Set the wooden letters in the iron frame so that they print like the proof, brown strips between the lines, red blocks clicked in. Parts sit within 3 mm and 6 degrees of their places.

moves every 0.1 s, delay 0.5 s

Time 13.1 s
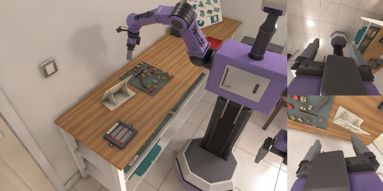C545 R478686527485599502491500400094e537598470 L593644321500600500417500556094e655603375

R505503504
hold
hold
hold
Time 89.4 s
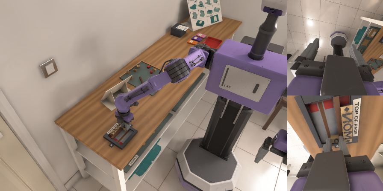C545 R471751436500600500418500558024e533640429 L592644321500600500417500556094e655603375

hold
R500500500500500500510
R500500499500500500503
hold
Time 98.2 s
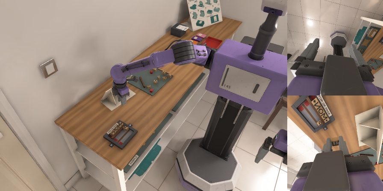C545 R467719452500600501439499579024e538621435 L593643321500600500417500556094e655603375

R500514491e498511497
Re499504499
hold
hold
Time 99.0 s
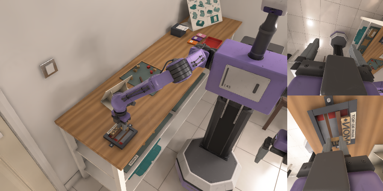C545 R467744431500600500419500558024e535639428 L592643321500600500417500556094e655603375

R500514501
R500516500
R500516500
R500512500
R500508501
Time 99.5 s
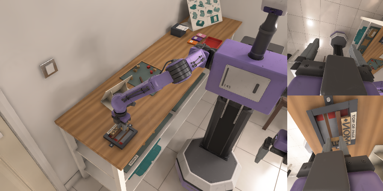C545 R467745431500600500418500558024e534640428 L592644321500600500417500556094e655603375

R500504502
R500502503
hold
R500501503
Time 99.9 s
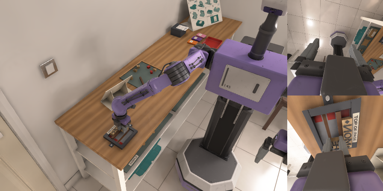C545 R467751431500600501418500557024e533643428 L592644321500600500417500556094e655603375

R500501503500500500500
hold
hold
hold
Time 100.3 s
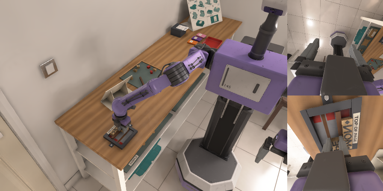C545 R467752431500600500418500557024e532644428 L593643321500600500417500556094e655602375

R500501501500500500510
R500501500500500500503
hold
hold
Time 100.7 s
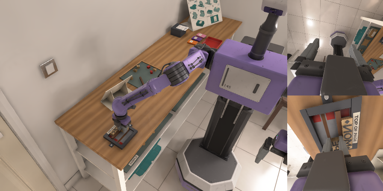C545 R467752432500600500418500557024e532644428 L593644321500600500417500556094e655603375

R499496500
R500490500
R501476502500501500500
R502466506500502500500e511478500
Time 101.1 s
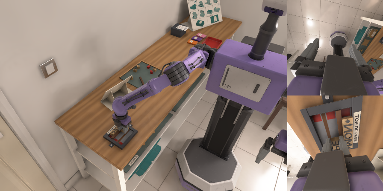C545 R468752432500600500418500557027e532643428 L593644321500600500417500556094e655603375

R507468518500505500500e512476501
R512477532500510500504e509478503
R520488550500515500500e504479506
R525495564500520500500e499479510
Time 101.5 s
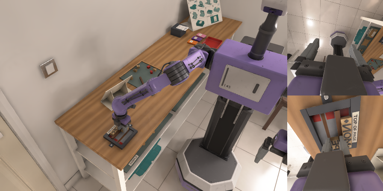C545 R467750432500600500418500558027e532643428 L592644321500600500417500556094e655603375

R530499574500523500500e494480514
R533501579501524499500e489482518
R535501580501525499500e485485521
R536501579501525499500e482487523
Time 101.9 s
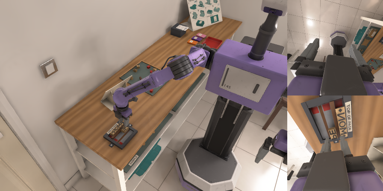C545 R470740438500600500423500563031e536635429 L593644321500600500417500556094e655603375

R537500579500525500500e478489527
R538501579500525500500e474493531
R539501578500525500500e472495536
R540501577501525500500e470498540
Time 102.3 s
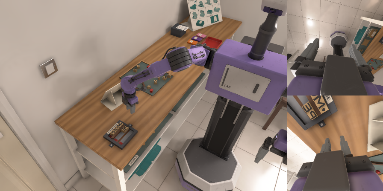C545 R480740463500600500442500581031e534628433 L592644321500600500417500556094e655603375

R541501577501525500500e469501544
R542501576501525500500e469505548
R543501576500525499500e469511552
R544500575500525499500
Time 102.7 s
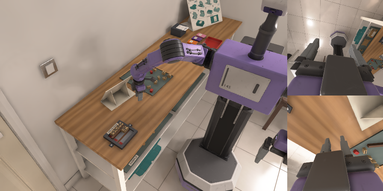C545 R492740489500600499468500595031e527624442 L592644321500600500417500556094e655603375

R545500575501525500500
R546501574501525500500
R546501573501525500500e483523565
R546502572501524500500e488527565
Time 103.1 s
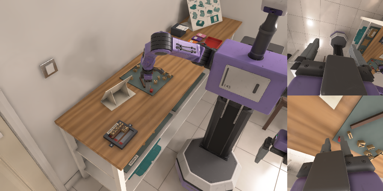C545 R505741515499600500496500600031e517624457 L592644321500600500417500556094e655603375

R543509565501522500500
R537516554501518500500
R526516537500513500500
R515511522
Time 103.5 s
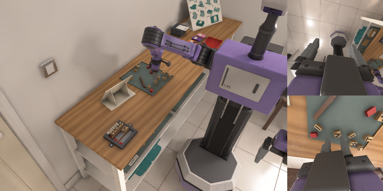C545 R520741540500600500525501597031e508628477 L592644321500600500417500556094e655603375

R506504510501503500500
hold
hold
R500500500
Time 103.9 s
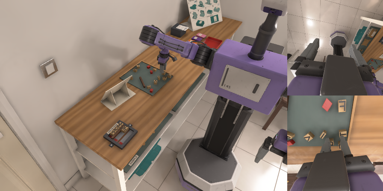C545 R534744561500600500548500588031e505637499 L592643321500600500417500556094e655603375

hold
hold
hold
R500503499
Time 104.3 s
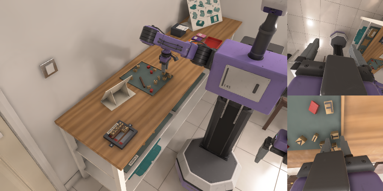C545 R537746565500600500552500585031e505641505 L592644321500600500417500556094e655603375

R500507499499500499500
R500512500
R500515500
R500513501
R500510500
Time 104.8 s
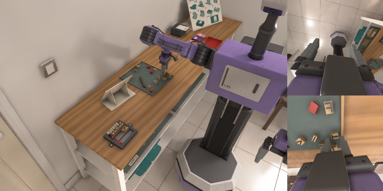C545 R537746565500600500552500585031e505641505 L592643321500600500417500556094e655603375

hold
hold
hold
R500500500500500500487
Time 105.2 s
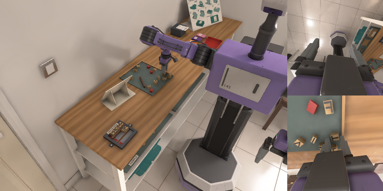C545 R537749565501600500552500585031e505642507 L592643321500600500417500556094e655603375

hold
hold
hold
hold
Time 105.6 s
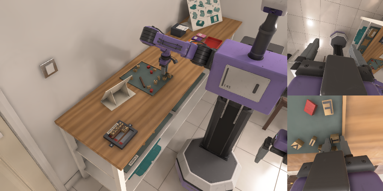C545 R537752565501600500552500585031e506643508 L592644321500600500417500556094e655603375

hold
R500496500
R500489500
R500477499
R498468496500501500500
R491468487500505500500
R482475476500509500500
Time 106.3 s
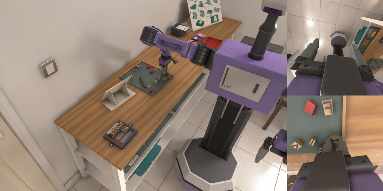C545 R537752565501600500552500585024e506643508 L592644321500600500417500556094e655603375

R471486462500515500500
R462494449500519500500
R456498439500522500500e508475444
R453499434500524500500e513475441
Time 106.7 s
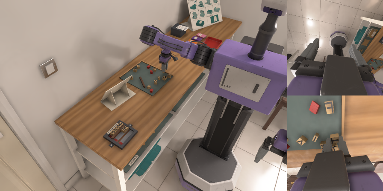C545 R536744564500600500553500585024e505641505 L592643321500600500417500556094e655603375

R454499432500525501500e517478442
R455500430499525501500e520481446
R456500429499525501500e523483449
R457500428499525500500e525487452
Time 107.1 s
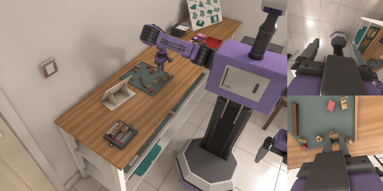C545 R526739551500600500567500575024e506633492 L592643321500600500417500556094e655603375

R457500428499525500500e526490454
R459499427499525500500e526495456
R460499426499525500500e526498458
R462500426500526501500e525503461
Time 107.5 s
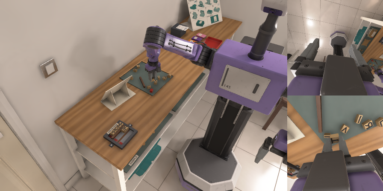C545 R511739528500600501585500553024e511625472 L592644321500600500417500556094e655603375

R463500425500526501500e525506463
R464500425500526501500e523510466
R465500424499526500500e521513469
R467500423499525500500e519515472
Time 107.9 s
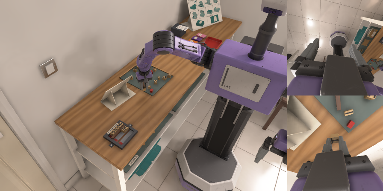C545 R497739504500600500596500526024e519622455 L592643321500600500417500556094e655603375

R469500423499525500500e517517475
R470500422499526500500e514519478
R471500422499526500500e511521481
R473502424500525501500
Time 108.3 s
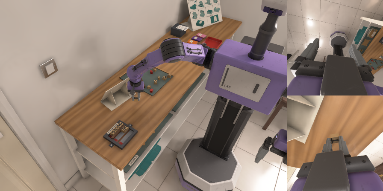C545 R484739479500600501600500497024e528623442 L592643321500600500417500556094e655603375

R477509432500522501500
R481515443500519501500
R487515461499513500500
R492510477499508500500
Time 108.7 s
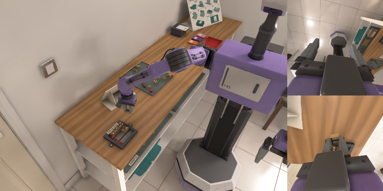C545 R473739453500600500595500468024e534629433 L592644321500600500417500556094e655603375

hold
hold
hold
hold
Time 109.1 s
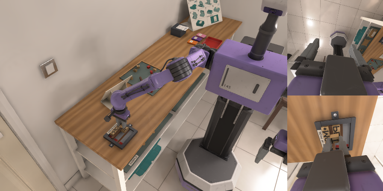C545 R466742431500600501584500446024e535638428 L593644321500600500417500556094e655603375

hold
hold
hold
hold
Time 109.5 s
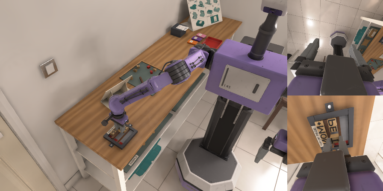C545 R465744427500600500582500442024e534641428 L592643321500600500417500556094e655603375

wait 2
R500503500
R500506500
R501511501
R501514500
R501516500e498512498
R500515500
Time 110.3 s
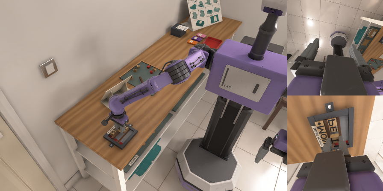C545 R465744427500600500582500442024e534641428 L592644321500600500417500556094e655603375

R500512501
R500508501
R500505502
R500502503
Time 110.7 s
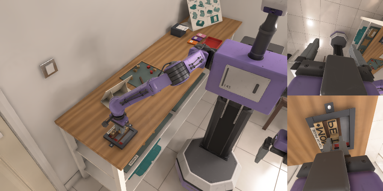C545 R465748427500600500582500442024e533643428 L592644321500600500417500556094e655603375

hold
R500501503500501500500
hold
hold
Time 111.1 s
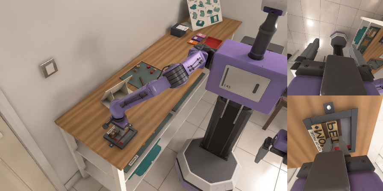C545 R465752427500600500582500442024e532646428 L592644321500600500417500556094e655603375

hold
R500501501500500500510
R500501500500500500503
hold
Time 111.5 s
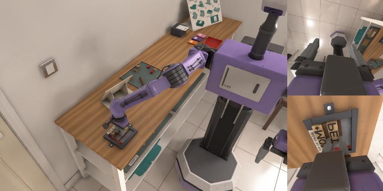C545 R465752428500600500582500442024e532646428 L593644321500600500417500556094e655603375

R499500500
R500496500
R500489500
R501477502
R503467505501498500500
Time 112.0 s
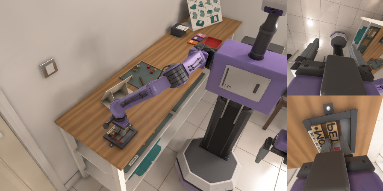C545 R465752428500600500581500442027e532646428 L593644321500600500417500556094e655603375

R508468516500495500500e511476500
R513476530500491500504
R521487548500486500500
R527495562500482500500
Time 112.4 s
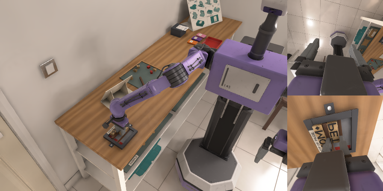C545 R465751428500600500581500442027e532645428 L592644321500600500417500556094e655603375

R532500572500479499500e497476514
R535501577501478499500e492479517
R536501578501477499500e488481520
R535501578501477500500e484482524
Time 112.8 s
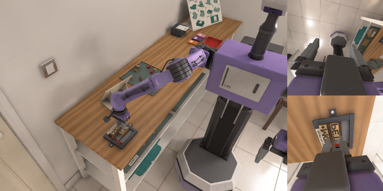C545 R467741432499600500584500446027e535637428 L593644321500600500417500556094e655603375

R535501579501477500500e479485528
R536501579501477500500e476488532
R536501579500477500500e473492536
R536502578500477499500e471496539
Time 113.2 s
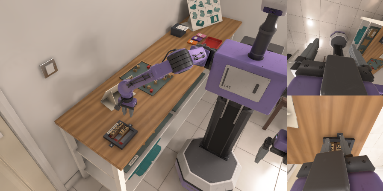C545 R476740455500600499594500466031e535629432 L592644321500600500417500556094e655603375

R535502578501476499500e470501542
R534503576501477500500e469506544
R531510568501479500500e469513544
R526516558501483500500e471519542
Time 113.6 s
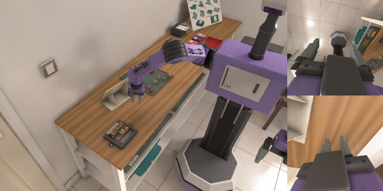C545 R488740481499600500600501491031e529623442 L592644321500600500417500556094e655603375

R518516541501488500500e479517532
R511510525501492500500e488511520
R505504511e495505508
Re498503502
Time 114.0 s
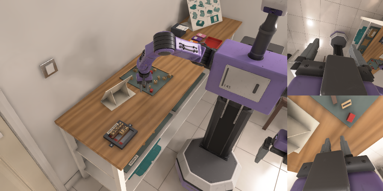C545 R500741507500600499598500518031e518622456 L592644321500600500417500556094e655603375

R501500501
hold
hold
hold
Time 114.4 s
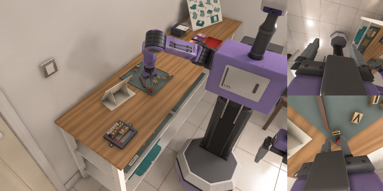C545 R507746523500600500594500533031e510627468 L592643321500600500417500556094e655603375

R500503499500499500500
R500507499
R500512499
R500515500
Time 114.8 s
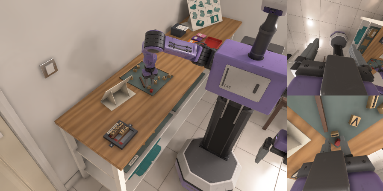C545 R507746524500600500594500535031e510628468 L593644321500600500417500556094e655603375

R500514500
R500510500
R500505500
hold
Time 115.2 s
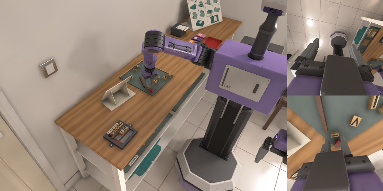C545 R507747524500600500593500536031e510628469 L593644321500600500417500556094e655603375

hold
hold
R500500500500499500488
hold
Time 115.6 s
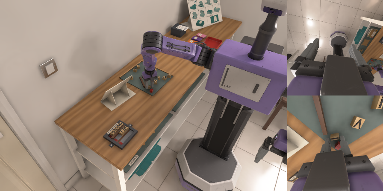C545 R507751524500600500593500536031e508631471 L592643321500600500417500556094e655603375

hold
hold
hold
hold
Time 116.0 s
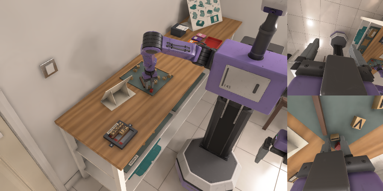C545 R507752524500600500593500536031e508631471 L592644321500600500417500556094e655603375

R501496500
R501490500
R500478499500501500500
R498468496e514483482
R494468487500504500500e518481475
R490475475500507499500e520484471
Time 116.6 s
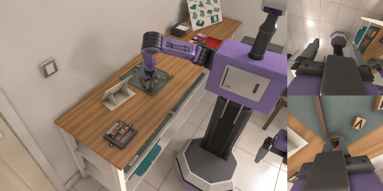C545 R507752524500600500593500537024e508631471 L592644321500600500417500556094e655603375

R481485458499512500500e522486466
R475493445499516500500e524491462
R470498434500518500500
R468500429500520500500
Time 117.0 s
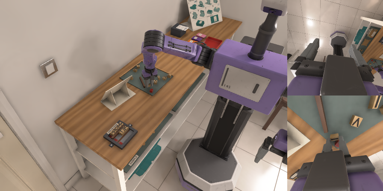C545 R507746523500600500593500536024e510627468 L592643321500600500417500556094e655603375

R467499426500521500500e528500463
R466499426499521500500e527504465
R466499425499521500500e525508467
R467500425499521500500e522511471
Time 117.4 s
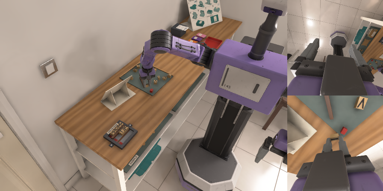C545 R502739512500600500597500525024e517623457 L593643321500600500417500556094e655603375

R467500425499521500500e519514474
R467500426500521501500e515517477
R467500426500522501500e512519480
R467500426500522501500e508521483
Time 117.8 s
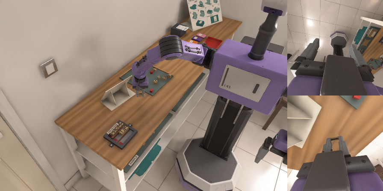C545 R491739488500600501600500502024e527622444 L593644321500600500417500556094e655603375

R467500426499521500500e503524486
R467502428499520500500e498527489
R471509436499518500500
R476516448500516501500
